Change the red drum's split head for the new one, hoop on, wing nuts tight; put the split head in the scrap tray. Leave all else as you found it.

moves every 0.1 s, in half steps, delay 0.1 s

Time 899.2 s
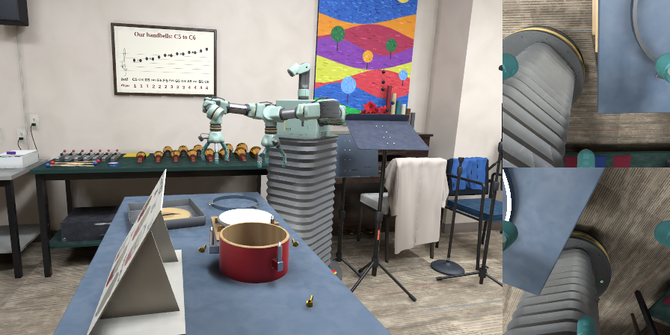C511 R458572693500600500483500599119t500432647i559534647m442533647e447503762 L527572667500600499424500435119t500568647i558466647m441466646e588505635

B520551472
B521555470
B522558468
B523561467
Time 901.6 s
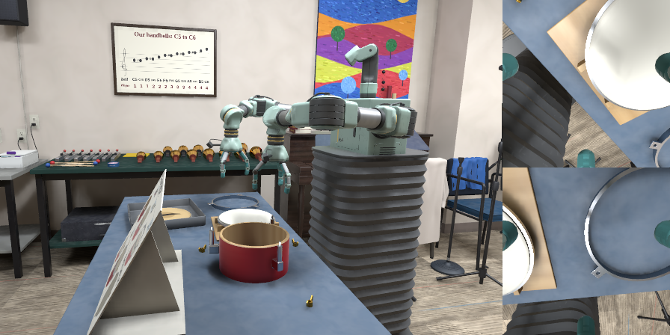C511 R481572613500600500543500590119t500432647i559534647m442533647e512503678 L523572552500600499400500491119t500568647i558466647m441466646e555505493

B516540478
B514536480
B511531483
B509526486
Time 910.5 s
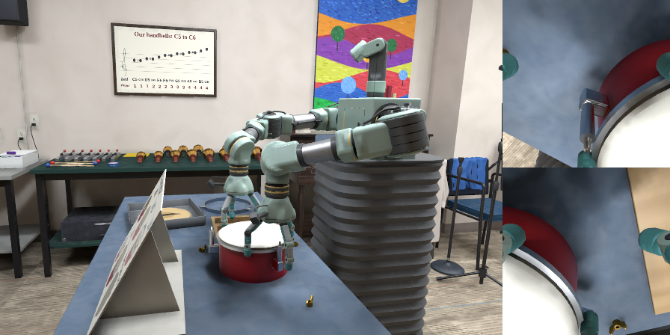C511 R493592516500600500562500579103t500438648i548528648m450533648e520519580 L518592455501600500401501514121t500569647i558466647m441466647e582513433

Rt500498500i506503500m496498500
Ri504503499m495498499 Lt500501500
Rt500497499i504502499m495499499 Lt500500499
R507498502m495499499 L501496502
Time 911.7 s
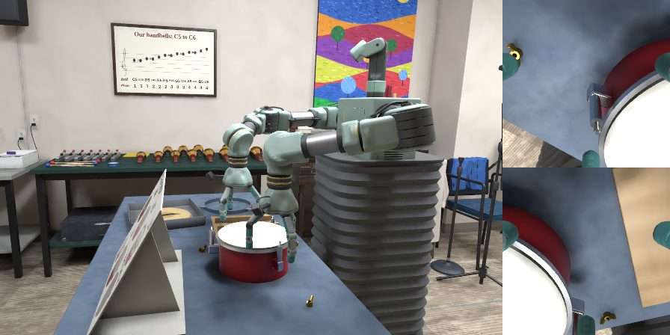C511 R492584520500600500561500580118t500432647i558533647m442533647e516514586 L519584453500600500401500513120t500568647i558466647m438469646e584509431

R463466659500488500500 L492466671497488497500e415486542
R463482665500488500500 L492482679497488497500
R464492663500488500500 L492492679497488497500
R466496662500488500500 L493496678499488498500
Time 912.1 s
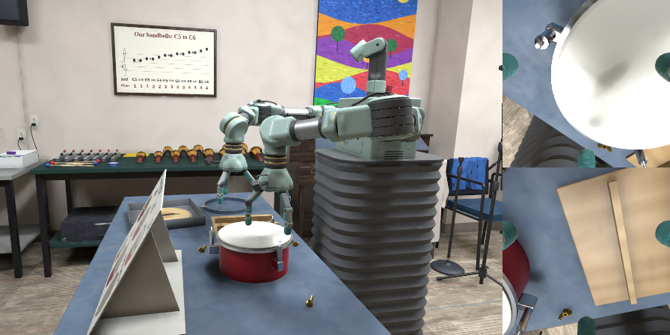C511 R486578543499600500556501583120t500432647i559534646m442534646e510509609 L518578478501600498400501507120t500568647i558466647m441466647e573506437

R466500662502486499500 L493498678499488498500
R466504665502486499500 L495502680499488498500
R464506663502486499500 L493504681499488498500
R464508663500488500500 L493508681499486498500
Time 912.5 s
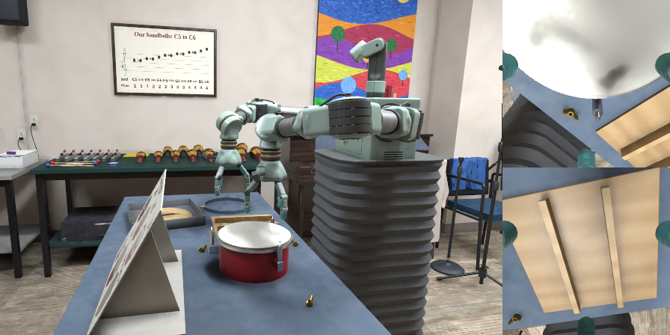C511 R481578568500600500550500587120t500432647i559534646m442534646e510507632 L517578505502600497400502500120t500568647i558466647m441466647e556507450

R466510662500488500500 L493510681499486498500
R468512661500488500500 L493512678499486498500
R466512659500488500500 L493512678499488498500
R468516658502488499500 L492516677500488500500
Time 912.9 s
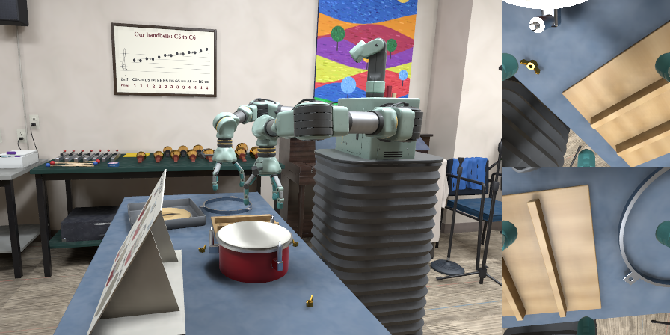C511 R476580594500600499543501590120t500432647i559534646m442534646e514507652 L516580534503600496400503493120t500568647i558466647m441466647e540510471

R466518656500488500500 L492518677500488500500
R467524654500488500500 L492524674498488501500
R468528649501488502500 L494528670497488500500
R474534629501490502500 L496534644498490501500
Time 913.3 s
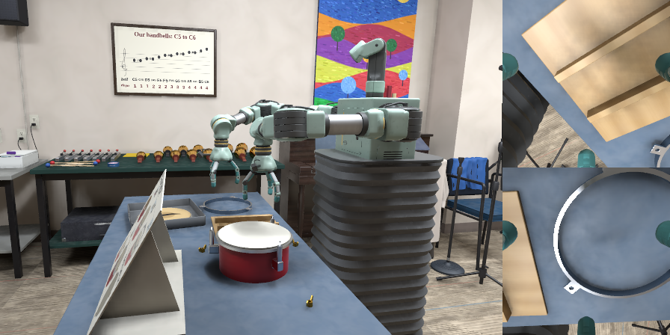C511 R470583619500600499537501593120t500432647i559534646m442534646e521508667 L515583562504600495401504486120t500568647i558466647m441466647e530514497

R480536599501492502500 L498536613500492500500
R490526562 L499528569
hold
R499502508
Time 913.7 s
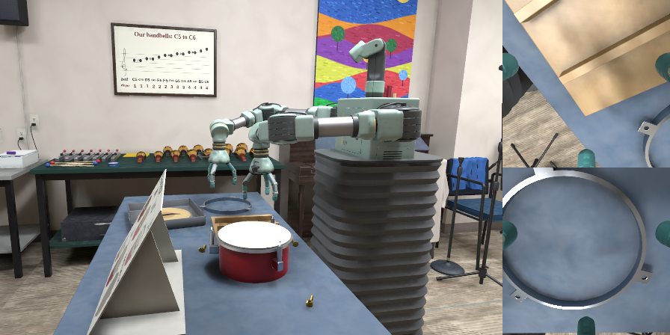C511 R467589637500600499533501594120t500432647i559534646m442534646e525511674 L514589582505600494402504481120t500568647i558466647m441466647e528519518

hold
hold
hold
B501496501
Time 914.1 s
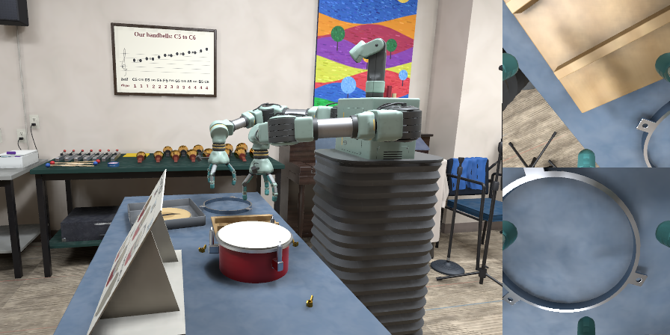C511 R467589638500600500532500595120t500432647i559534646m442534646e525511674 L514589584505600495402504481120t500568647i558466647m441466647e528520519

B503486502
R503498500 B506473504
B509461506
B511455507
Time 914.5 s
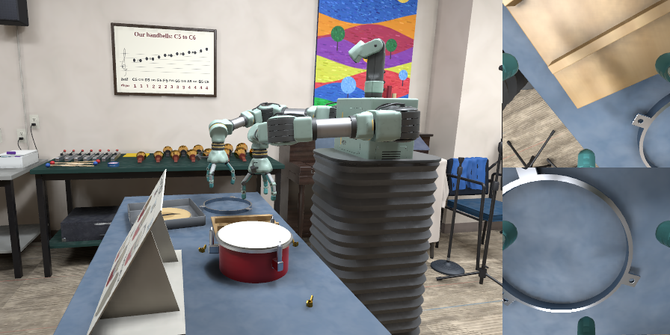C511 R465589641499600500532500595120t500432647i559534646m442534646e522512679 L513589587505600495402504480120t500568647i558466647m441466647e526520524

B511455507
B509462506
B506475504
hold
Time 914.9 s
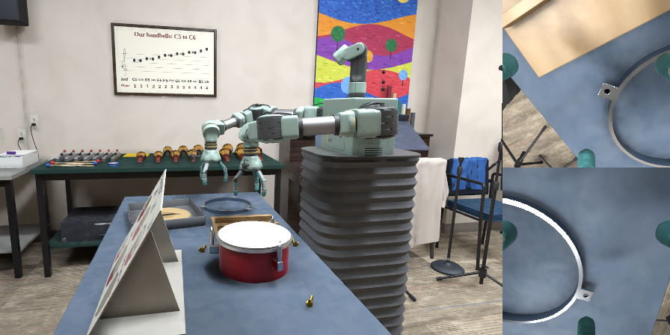C511 R455591658500600499530501595120t500432647i559534646m442534646e513512694 L504590605505600494402504479120t500568647i558466647m441466647e520520539

hold
hold
hold
hold
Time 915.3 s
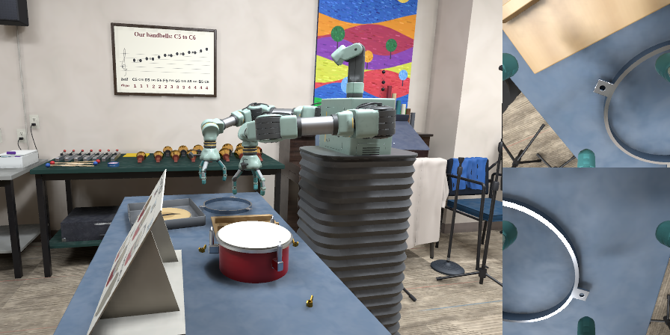C511 R455589657499600500530500596120t500432647i559534646m442534646e511511696 L504589603505600495402504478120t500568647i558466647m441466647e519520539

hold
hold
hold
hold
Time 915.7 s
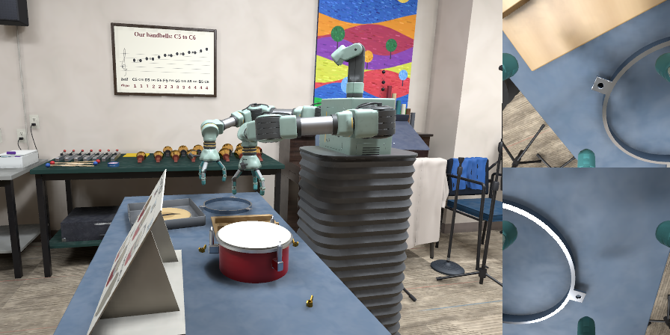C511 R454590659500600499530501595120t500432647i559534646m442534646e512512696 L503590606505600494402504478120t500568647i558466647m441466647e519520541

hold
hold
hold
hold
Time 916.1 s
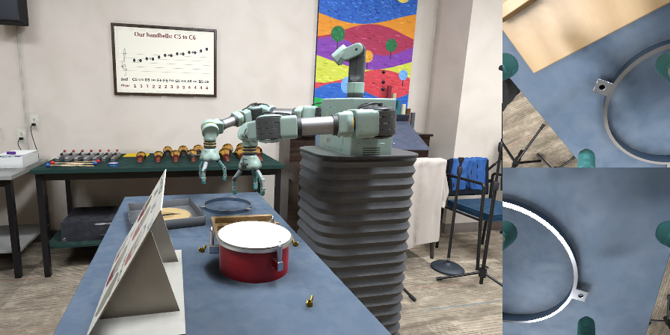C511 R454589658500600500530500595120t500432647i559534646m442534646e512511696 L503589604505600495402504478120t500568647i558466647m441466647e519520540

R502502499 L502502499
R500526497 L500526497
R497556497 L499556498
R496590498 L497592500
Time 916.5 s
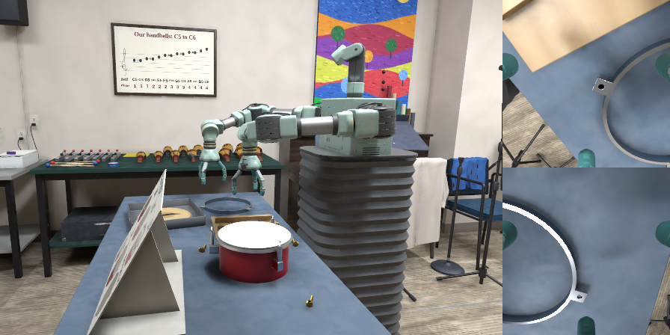C511 R454591658500600500530501595120t500432647i559534646m442534646e511512696 L503590605505600495402504478120t500568647i558466647m441466647e519520541

R497610500 L496610501
R498604501 L497604500
R503582500 L499582498
R508548493 L498550504
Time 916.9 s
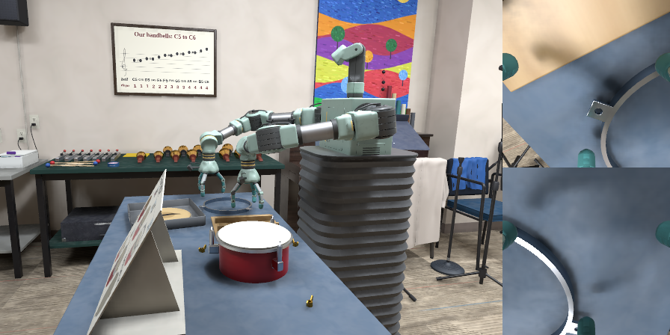C511 R453606658500600500530500595120t500432647i559534646m442534646e510521692 L502606605505600495402504478120t500568647i558466647m441466647e520530543

R514522488 L495524507
R517506486 L492506512
R515500484 L489500512
R514498488 L489500512
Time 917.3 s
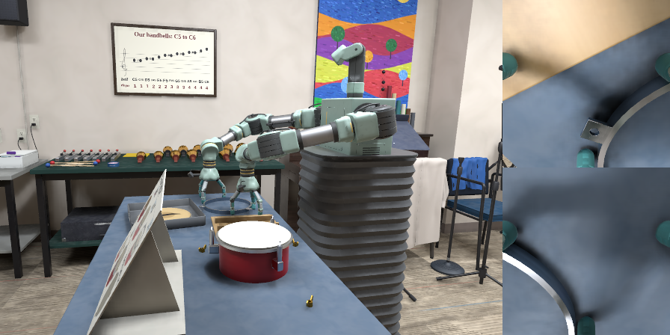C511 R454613657500600500530500595120t500432647i559534646m442534646e510525691 L501612606505600495402504478120t500568647i559466647m442466647e521535545

R512498490m499500500 L491500511
Lm499501500
Rm498499501 Lm498502500
Rt500497500m498498501
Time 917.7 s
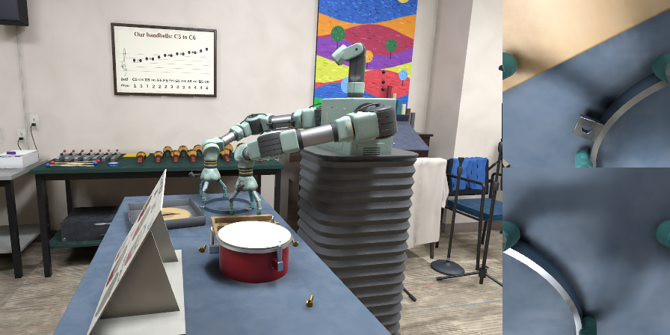C511 R455612656499600500531500595119t500434647i559534646m443536646e510525692 L500612607505600495403504477118t500566647i559466647m443464647e522535547

Lt500503499m496504499
Rt500496499m497496500 L498500504t500504499
Rt500496499 Lm496505500
Lm495505500
R508496491t500502500i496498500m500495500 L498496504t500498500i496502500m502507500
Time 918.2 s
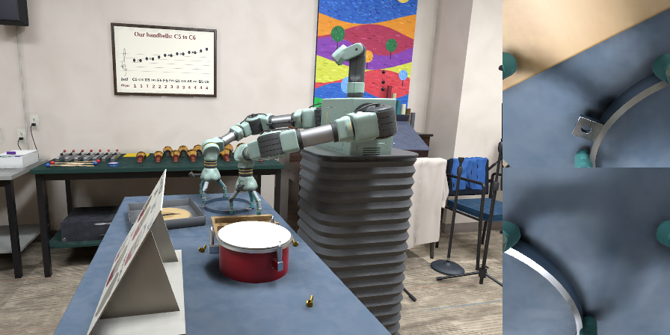C511 R455612656499600500531500595119t500434647i559534646m442536647e510525692 L500612607505600495403504477118t500566647i559466647m443464646e522535547

R509478489t500510500i489494500m508492500 L497478505t500490500i489506500m508509500
R511452485t500510500m509492500 L497452500m509508500
R515416468500500500500i495497500 L500414479501504502500t500499500i499500500m501504501
R524388445500502500500i497498500m502493500 L505386448501506502500t500501500i502499500m499505501
R532380411500506500500t500499500m502493500 L512380410501508502500t500501500i502498500m499505501
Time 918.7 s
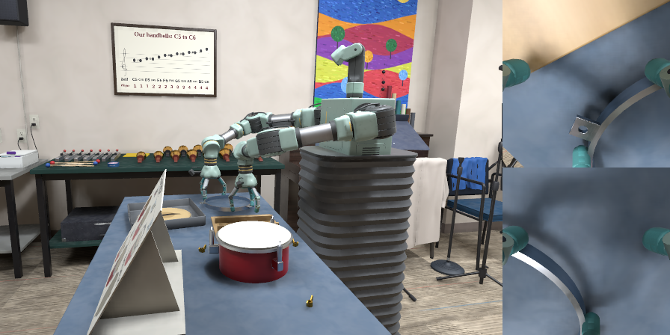C511 R455608655499600500531500595102t500441647i550529646m450535646e510522693 L500607607505600494403504478103t500560647i550471647m450465646e521531546

R539388384500508497500t500500499 L514386379501510502500
R546406364500510497500t500503500 L517402355501512502500
R550420353500512497500t500501500i498499500m499494500 L518416344501514502500t500499500i499501500m500506500
R553430348499512498500m500494500 L521428338500514500500e539450350
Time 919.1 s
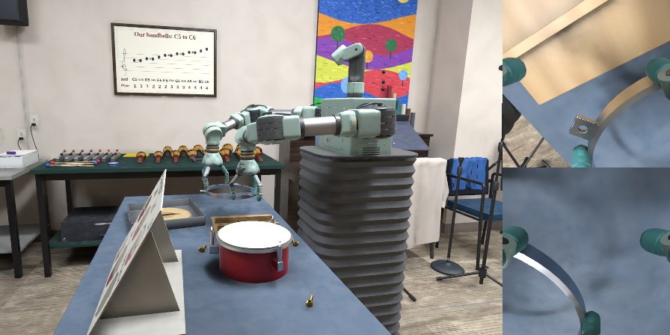C511 R459591641499600500535500594100t500441646i548528646m452534646e507512689 L501591591504600495402503482106t500561647i553469647m450465647e520518528

R553438345499512498500t500501500 L521436336500514500500e551454352
R554444342499512498500 L522442333500514500500
R555450338499512498500 L522448330500516500500
R557454337499512498500 L523454329500516500500
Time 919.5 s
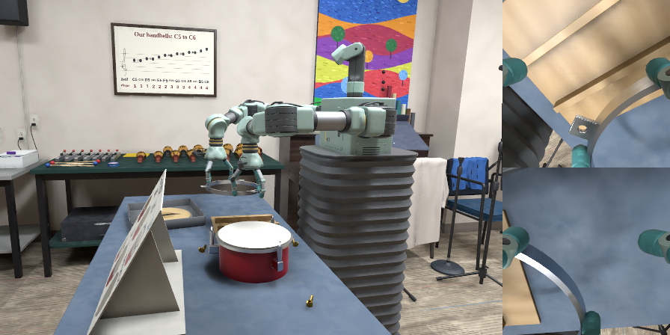C511 R466581618499600500541500591099t500441647i547527646m452534646e502507677 L504581565504600494401504489105t500561647i552470647m450465646e526511503

R557458337499512498500 L523458329500516500500
R557462337499514498500 L522460327501514502500
R557466337500514500500 L520462328501514502500
R557468334500514500500 L522466327501516502500
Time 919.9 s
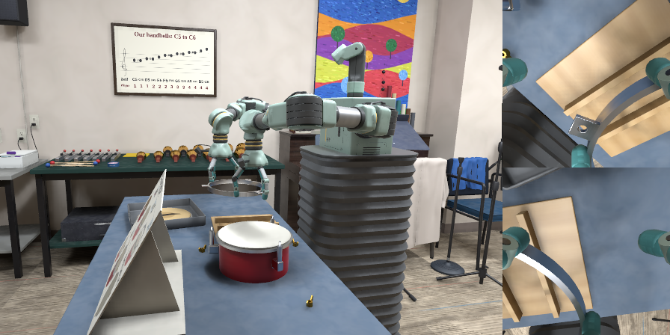C511 R472575593500600500548500588098t500442647i547527646m452534646e498505658 L506575537504600494400504497105t500561647i552470647m450465646e540504482

R557472334500512500500 L523470329500516500500
R557474334499512498500 L522472327498516501500
R558478338497512500500 L522476333498514501500
R553484356497512500500 L519484354498514501500
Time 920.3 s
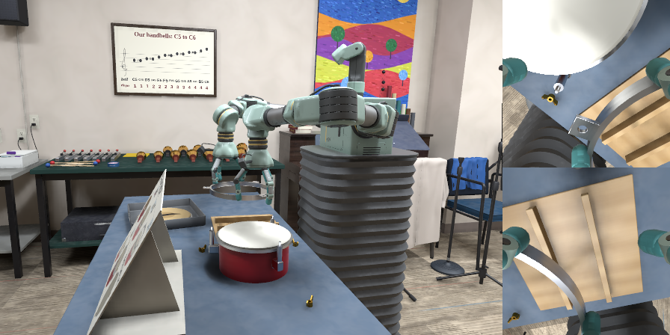C511 R479571568500600501555499583098t500442647i547527646m452534646e498503635 L509571510504600494400504505105t500561647i552470647m450465646e558500466

R544492383497510500500 L515490383500512500500
R531496423 L511494427
L504494465
hold
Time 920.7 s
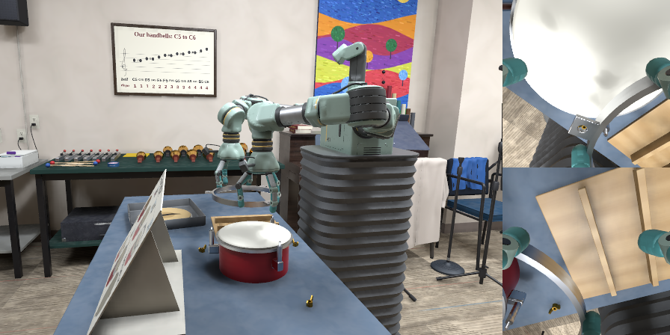C511 R485570548500600501560499580098t500442647i547527646m452534646e502504616 L511570488503600494401504511105t500561647i552470647m451464646e570500459

hold
hold
hold
B500501500
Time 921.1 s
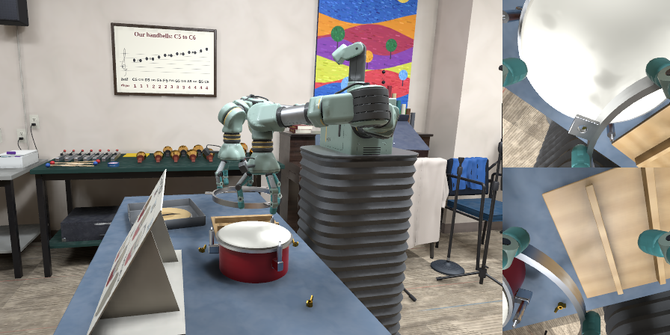C511 R485570546500600500561500580098t500442647i547527646m452534646e503504614 L511570486503600494401504512105t500561647i552470647m451465646e571500458

B500508500
B500520499
B500533499
B500543499
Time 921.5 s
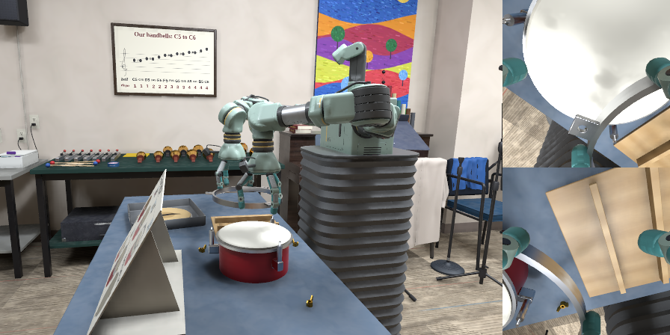C511 R486570544500600500561500579098t500442647i547527646m452534646e504504611 L511569484503600493401504512105t500561647i552470647m450465646e572500454

B500549499
B500550499
B500545499
B500536499
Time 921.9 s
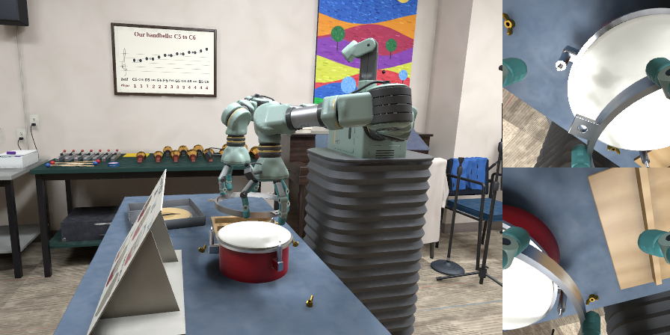C511 R490570523500600501561500579098t500442647i547527646m452534646e508504592 L516570463503600494401504512105t500561647i552470647m451464646e576500436

B500522499
B500509499
hold
hold
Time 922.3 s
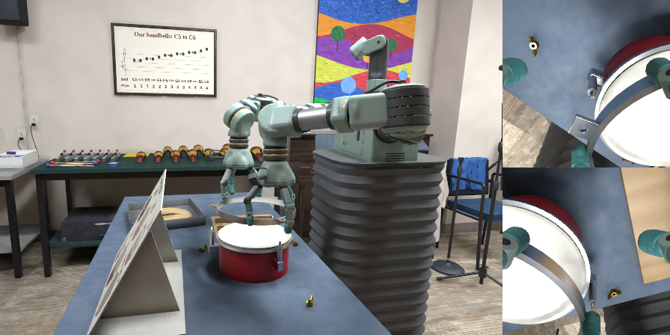C511 R492570513500600501561500579098t500442647i547527646m452534646e509504583 L517570453503600494401504512105t500561647i552470647m451464646e577500426

hold
R511496488
hold
hold
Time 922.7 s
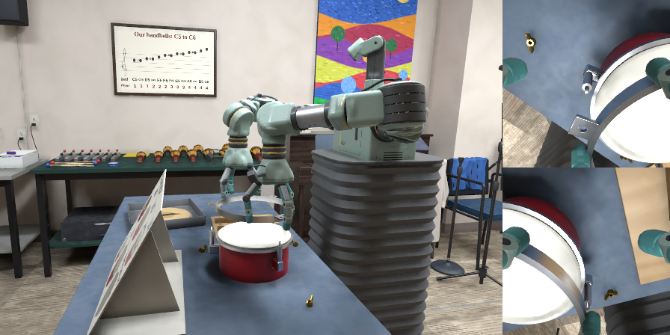C511 R492570515500600500561500579098t500442647i547527646m452534646e510504583 L517570455503600493401504512105t500561647i552470647m451464646e577500426

hold
hold
R501522502500498497500 L494518511500502500500
R499550498499500496500 L489544509500502497500
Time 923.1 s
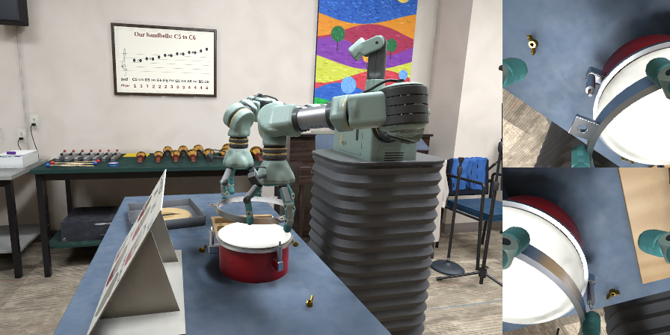C511 R492570514500600500561500579098t500442647i547527646m452534646e510504583 L517570454503600494401504512105t500561647i552470647m451464646e577500426

R499566496 L490560506
R500562497 L491558505
R503542497499498498500 L495538507
hold
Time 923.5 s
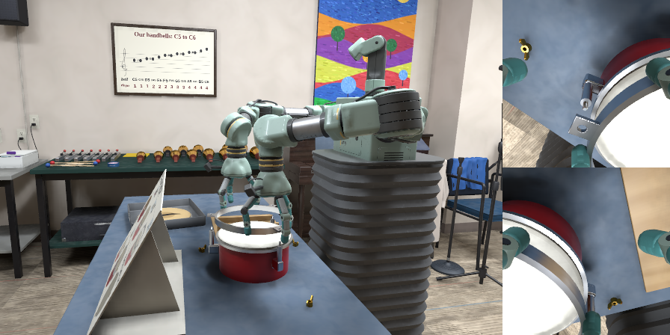C511 R491579514502600501562499579098t500442647i547527646m452534646e510510582 L516578454505600493401506513105t500561647i552470647m451464646e574504427

hold
hold
hold
hold
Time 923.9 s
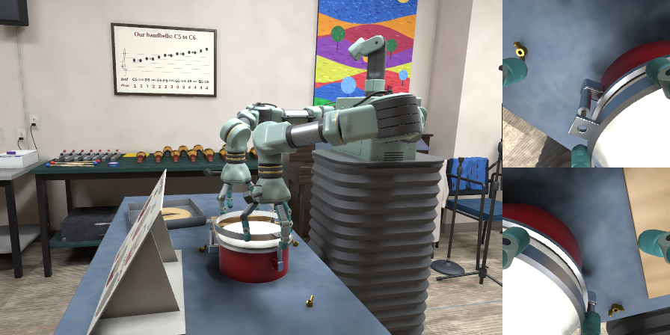C511 R491582515502600501562498579098t500442647i547527646m452534646e510512582 L516581454505600493401506513105t500561647i552470647m451464646e574505427

R510512499 L502512509
R514526501 L505526512
R514534501 L508532512
R511528501 L504526510
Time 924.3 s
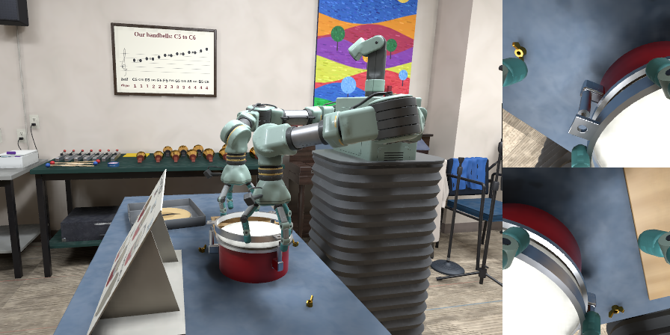C511 R491584515502600501562499579098t500442647i547527646m452534646e510513582 L516583454505600493401506513105t500561647i552470647m451464646e574506427

R510518499 L502514509
L499506508
hold
hold
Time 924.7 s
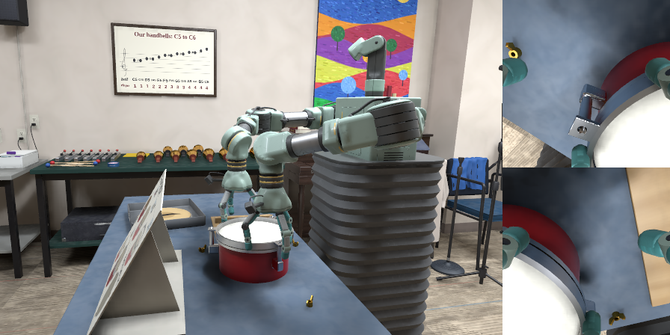C511 R492588515502600501562498579098t500441646i547527646m453534646e510516582 L517587455505600493401506513105t500561647i552470647m451464646e574509427

hold
R504496505t500502500m501496501 L501494502t500499500m501504500
R501496510t500499500i503501500m498497501 L505494493t500501500i501499500m498503500
R497496518t500494501i508504501m493500501 L508494485t500505500i504497500m495501500
R495490525t500498500i505503500m496499500 L511488480t500503500i503498500m495501500
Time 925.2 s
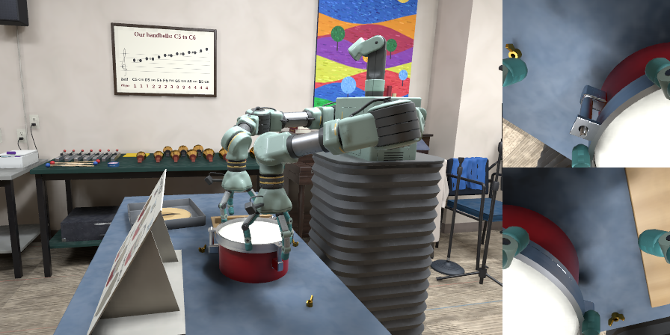C511 R492588516502600500561499579099t500441647i548528647m452533647e509516582 L517587454505600493401506513105t500561647i552470647m450466646e574509427

R496460522500500500500t500497500i506503500m494499500 L510460484500500500500m495502500
R499432517500498500500t500502500i500500499m499498500 L508432491t500497500m499503500
R508424512500482500500t500501500 L506424495500496500500t500493500i495503501m505506501
R519438510500462500500t500504500i497498500m503498500 L510438494500492500500t500495500i497502500m503503500
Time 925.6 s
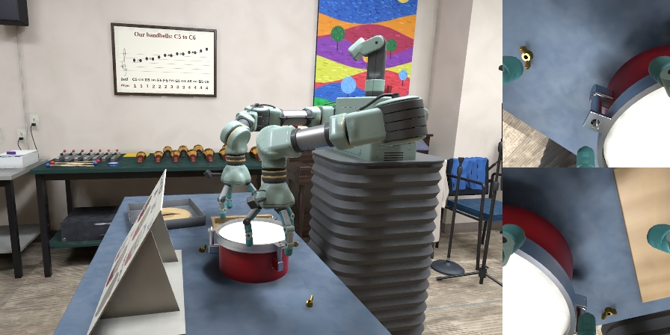C511 R491582518502600500561499579107t500438647i553531647m447531647e508513586 L518581451505600494401505513110t500562647i555468647m446468646e577507425

R528460510500446500500t500505500i496498501m504497500 L512460492501488502500i496502500m504502500
R529476509498438501500t500513500i486492501m514491500 L513476491501486502500t500499500i496503500m505503500
R532486509497434500500t500503500i497498500m504498500 L512484490501484502500t500487500i482511499m519511499
R532488509497434500500i497498500m503498500 L512488490501484502500t500498500i496502500m504502500
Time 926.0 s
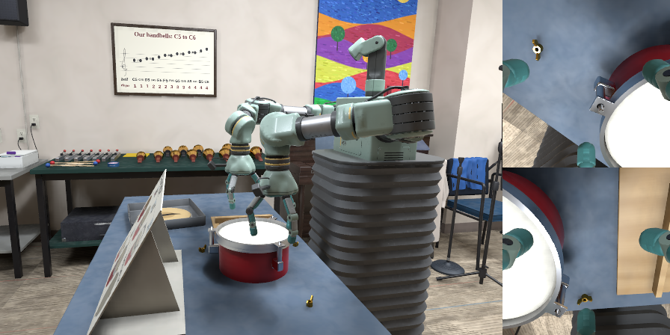C511 R495576519501600500536499593089t500447647i545526647m455526647e508506587 L519575450504600495400505507098t500558647i550471647m452472647e580503424

R533490511499434498500t500498500 L511490491500484503500t500499500i498501500
R533492511500434500500i497499500m502498500 L512492492500484503500t500502500i502499500m497498500
R535494512500434500500t500503500 L512494490500484503500t500499500
R533494511498434501500t500504500i496498500m504498500 L512494490501484502500t500496500i496502500m504502500
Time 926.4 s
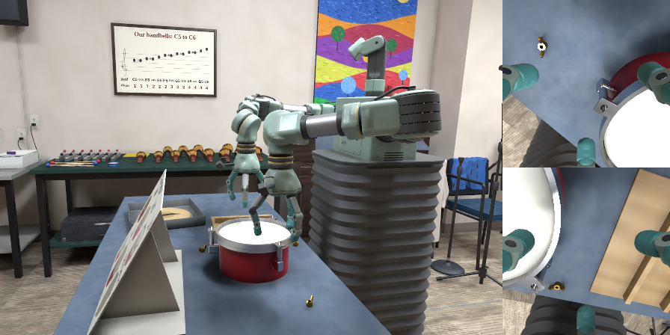C511 R500575520502600500501500600088t500446647i544526647m455525647e507504589 L521574448503600495400503498087t500554647i544475647m456475647e582503423

R533494511498434501500t500504500i497498500m504498500 L512494490501486502500t500495500
R533494511498434501500t500504500i496497500m504498500 L511496491501486502500t500495500i496502500m504503500
R533496511500434500500t500505500i496497500m504498500e500498503 L511496491501486502500t500495500i496502500m504502500
R533496511499436498500t500505500i496497500m504498500 L511496491501484502500t500495500i496503500m504503500
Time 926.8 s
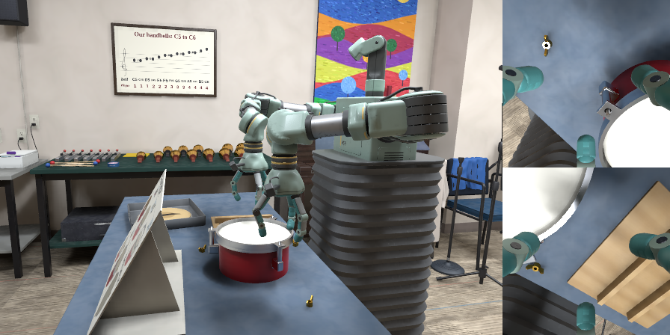C511 R505574522501600500465500594079t500451647i540523647m460523647e507501591 L522574446503600496400503490078t500548647i540477647m460477647e585504422

R535496510499436498500t500505500i496498500m505498500 L511496491500484500500t500495500i496503500m504502500
R535498510500436500500t500505500i495497500m505497500 L511496491498484501500t500495500i496503500m504502500
R535498510498434501500t500505500i495498500m505497500 L511498491500484503500t500495500i495502500m504502500
R536498508500434500500t500506500i495497500m505497500 L511498491500484503500t500495500i495503500m504503500
